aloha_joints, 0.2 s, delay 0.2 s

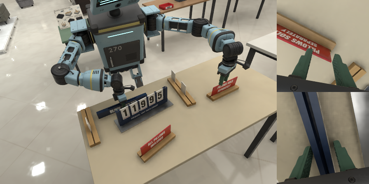R joints 100 30 -102 106 -104 76 -20, 431 -107 22, 0 0 -100, 99 15 0, 41. L joints 107 52 -87 57 88 -89 -150, 583 497 144, 0 0 -100, 42 -91 0, 40. Torso joints 455. Base. Camera 1207 -120 811, -73 12 -67, 27 96 -12
[1.861, 0.906, -1.510, 1.001, 1.532, -1.557, -2.617, 0.36, 1.740, 0.518, -1.777, 1.844, -1.817, 1.335, -0.347, 0.38, 0.455, 0.000, 0.000, 0.000]

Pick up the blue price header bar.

[1.860, 0.907, -1.510, 1.001, 1.532, -1.557, -2.617, 0.36, 1.743, 0.519, -1.774, 1.847, -1.814, 1.338, -0.347, 0.01, 0.455, 0.000, 0.000, 0.000]
